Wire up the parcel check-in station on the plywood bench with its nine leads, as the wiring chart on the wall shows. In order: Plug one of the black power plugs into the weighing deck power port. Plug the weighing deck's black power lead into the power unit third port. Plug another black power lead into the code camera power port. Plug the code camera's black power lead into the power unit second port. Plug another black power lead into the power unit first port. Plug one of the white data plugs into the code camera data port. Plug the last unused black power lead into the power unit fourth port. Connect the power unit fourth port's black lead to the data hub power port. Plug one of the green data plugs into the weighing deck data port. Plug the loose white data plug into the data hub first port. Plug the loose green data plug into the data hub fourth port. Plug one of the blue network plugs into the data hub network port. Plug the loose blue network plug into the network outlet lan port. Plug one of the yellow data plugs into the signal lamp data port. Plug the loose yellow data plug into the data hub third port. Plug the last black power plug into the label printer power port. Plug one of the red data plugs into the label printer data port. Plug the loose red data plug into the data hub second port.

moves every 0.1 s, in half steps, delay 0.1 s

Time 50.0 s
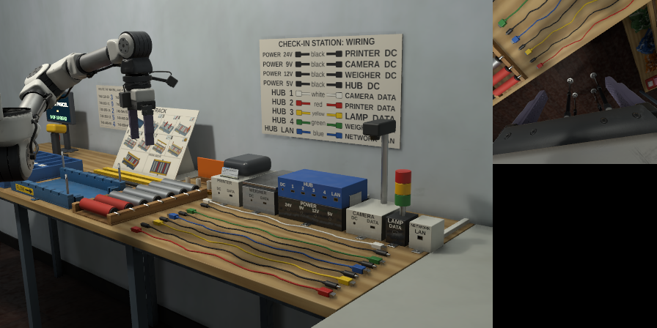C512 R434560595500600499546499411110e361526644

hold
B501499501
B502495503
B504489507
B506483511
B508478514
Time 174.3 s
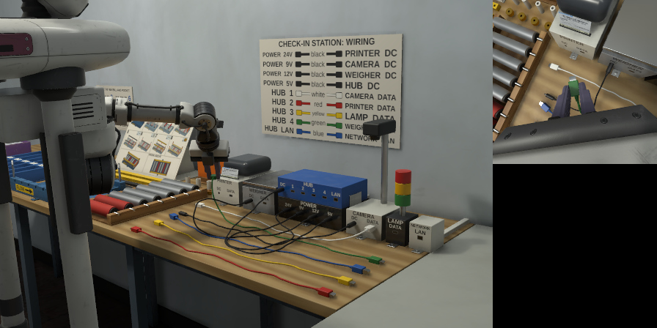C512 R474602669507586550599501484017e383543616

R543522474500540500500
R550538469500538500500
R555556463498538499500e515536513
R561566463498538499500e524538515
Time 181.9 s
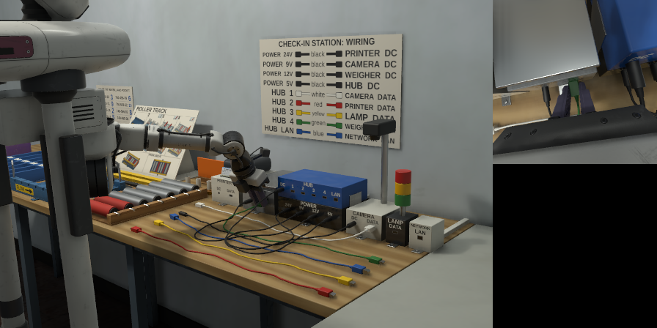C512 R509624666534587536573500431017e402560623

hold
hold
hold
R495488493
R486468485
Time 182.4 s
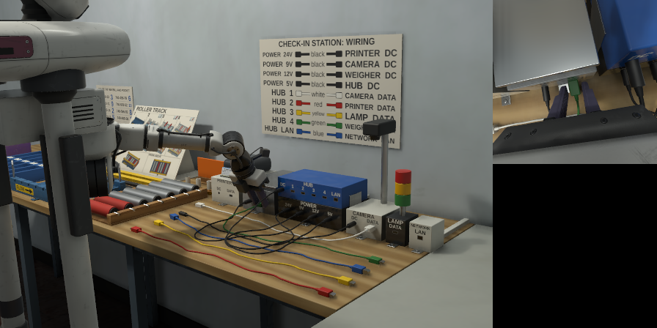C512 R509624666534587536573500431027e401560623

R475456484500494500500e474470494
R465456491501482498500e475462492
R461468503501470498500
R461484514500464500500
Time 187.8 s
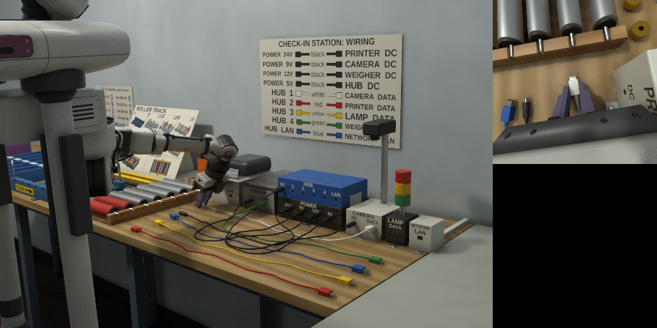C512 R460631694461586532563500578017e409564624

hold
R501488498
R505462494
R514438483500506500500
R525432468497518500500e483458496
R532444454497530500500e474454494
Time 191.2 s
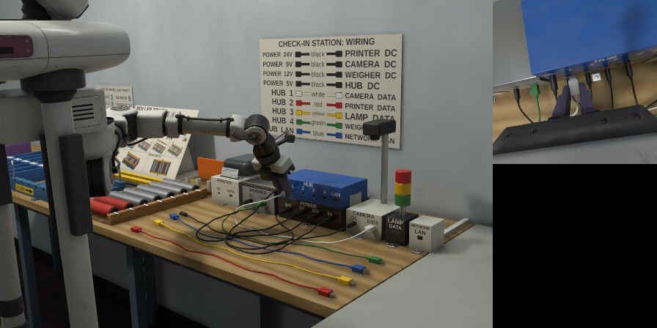C512 R526610644535587536572500431016e415553624

hold
hold
R502500501
R505500504
R508502507
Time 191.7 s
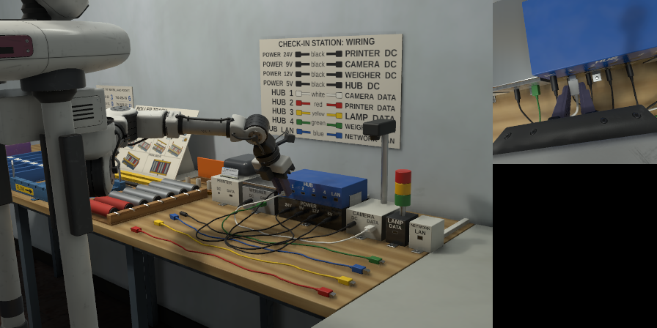C512 R526610644535587536572500431016e415553624

R509502508
R508500509
R508500509
R509500511
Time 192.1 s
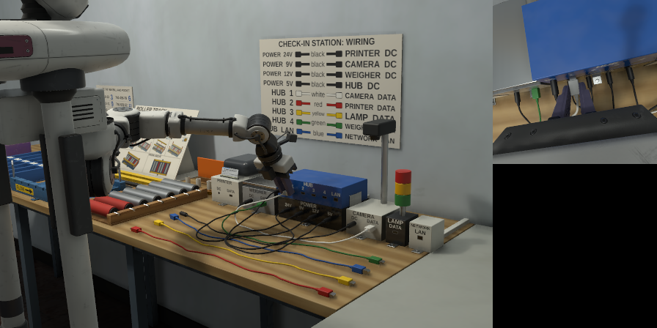C512 R528610645534587536572500431016e417554624

R512502513
R514502515
R514502517
R513502516
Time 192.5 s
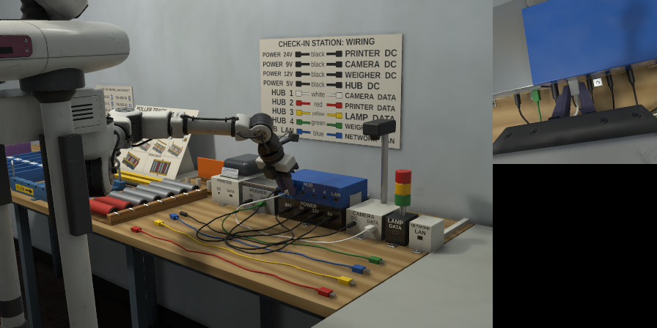C512 R529610647534587535572500431016e418554624

R516502519
R502504501500500500500
R502502501503500497500
hold
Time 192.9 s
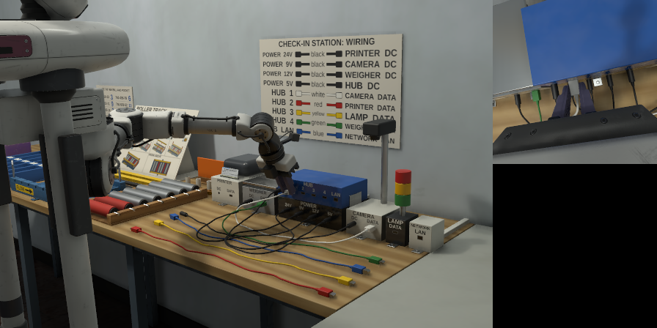C512 R529610647533588535572500431016e419554624

hold
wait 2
R502502501501500498500
R498502499
hold
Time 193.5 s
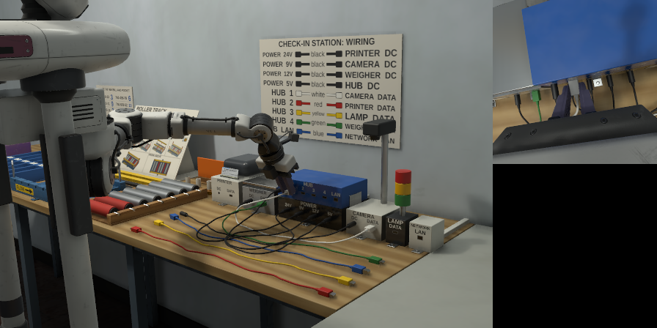C512 R529610647534587536572500431016e418555624

hold
R498500499499500502510
hold
hold
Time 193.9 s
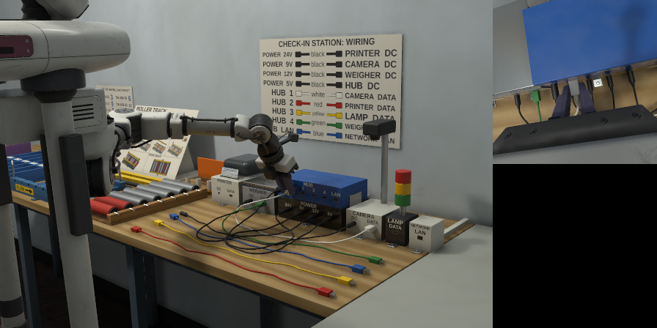C512 R529610647535587536572500431016e418555624

R498500499500500500500
R498500499
hold
R498498499
R491478489
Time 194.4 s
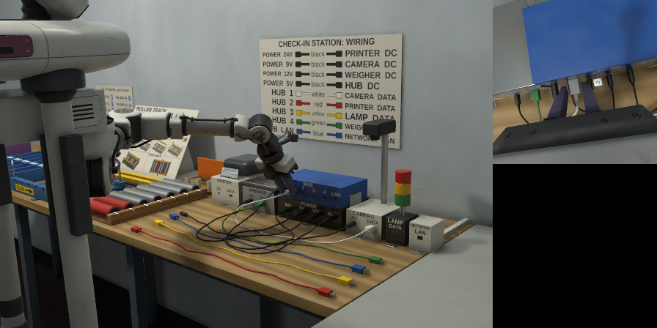C512 R529610646535587536572500431026e417555624

R483458477500502500500
R485454456500512500500e480470496
R497462439500522500500
R511480428499530502500
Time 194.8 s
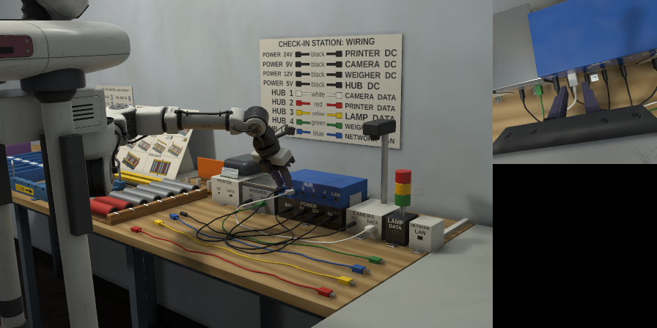C512 R526603641536587535570500429026e414551623

R521498426499536502500
R526508427500540500500e510508501
R527508428500540500500e511510502
R530508431498538499500e517512502
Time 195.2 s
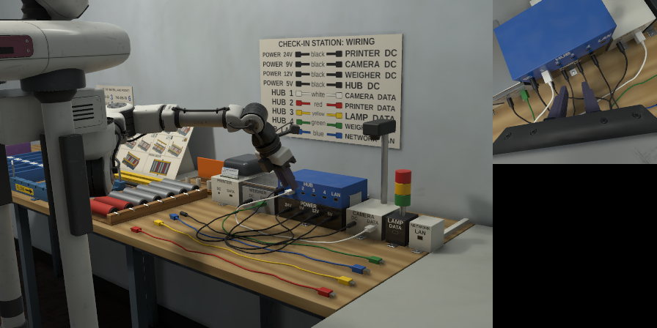C512 R529601628542587527553500415026e414551623

R532510432498538499500
R535514435500538500500
R536512436500540500500
R536514439499540502500e534520500
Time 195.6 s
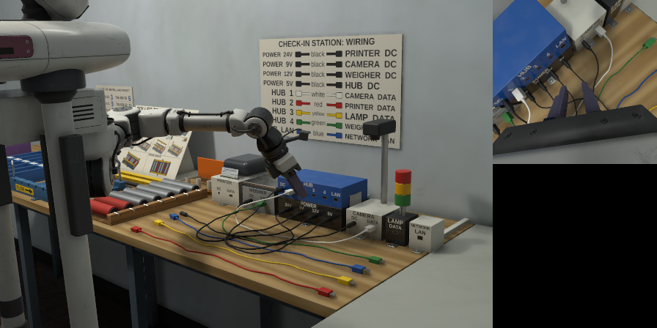C512 R536603612548587512524500403026e419554624

R538516440500538500500e538518498
R539518442500538500500e542518497
R540516444500538500500e544520495
R540516444498538499500e549520492
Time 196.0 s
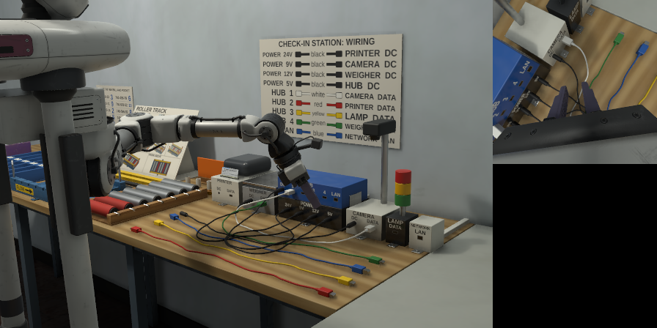C512 R544606599550587498495500400026e427558623

R540518444498538499500
R541518446500538500500
R542516444500540500500
R541518446500540500500
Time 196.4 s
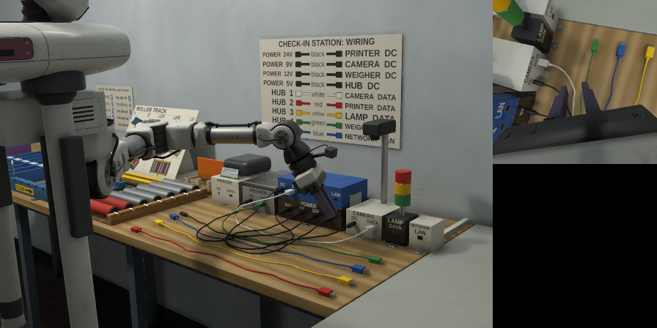C512 R553610587547587484468500405026e437563622

R541520446500538500500e557520480
R544524443500536500500e561518475
R546530440500534500500e569520469
R547538442500528500500
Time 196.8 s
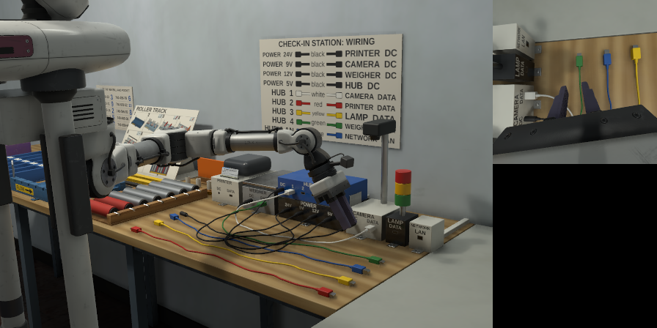C512 R562614575541587471442500418026e450568617

R546542450500518500500
R538540462500508500500
R528534474
R515520486
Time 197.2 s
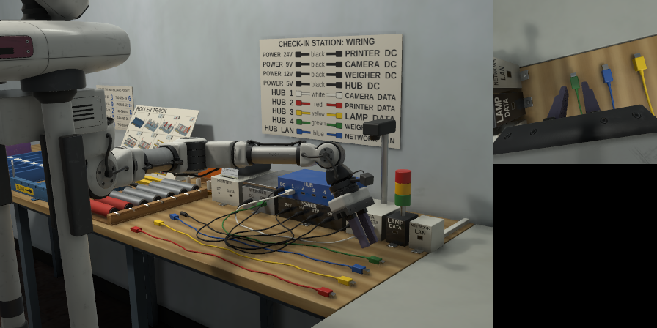C512 R570622565536587465431499428026e463573610

R505508494
hold
hold
hold
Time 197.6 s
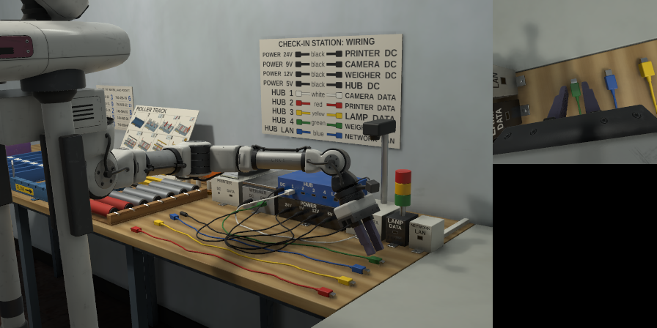C512 R573625562536587465431499428026e465575609

hold
R500504500
R499508502
R499512502
R499512502
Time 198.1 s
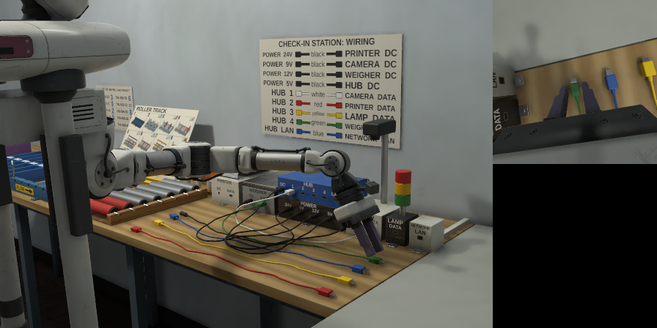C512 R573626563536587465431499428026e465575609

R499512502e496500502
R500512500
R500512500
R500512500
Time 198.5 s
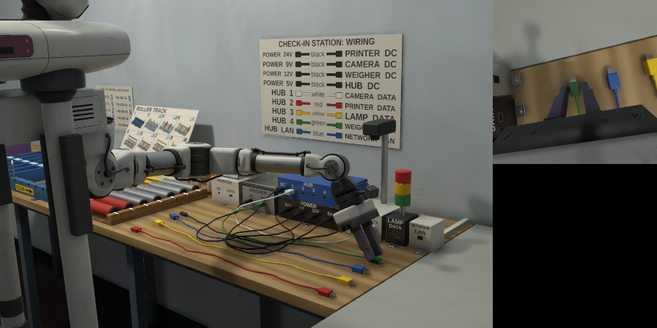C512 R573629563536587465431499428026e464576609

R500512500
R500512500
R500512500
R500500500
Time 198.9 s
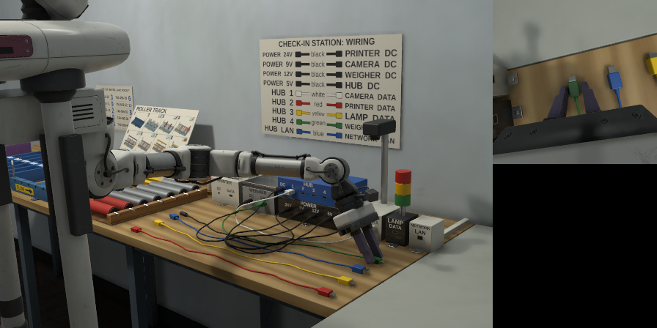C512 R573631563536587465431499428026e464577609

hold
hold
hold
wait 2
R500500500500502500473
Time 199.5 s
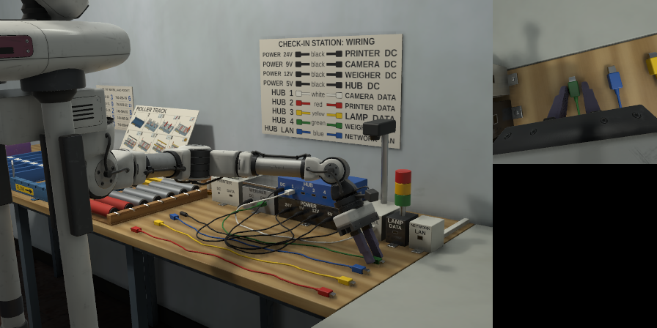C512 R573631563536587465431499428027e464577609

hold
hold
hold
hold
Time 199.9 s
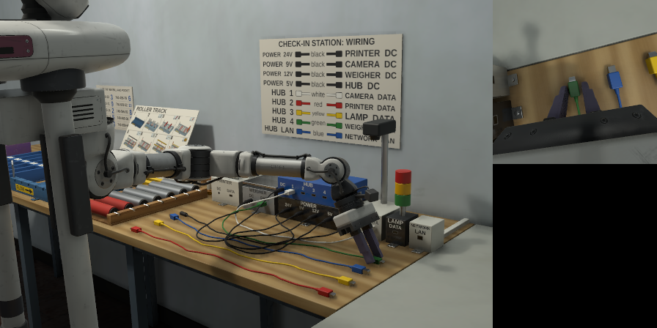C512 R573631563535587465430499428024e464577609

hold
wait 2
R499490502
R496466505501498498500
R490444512501492498500
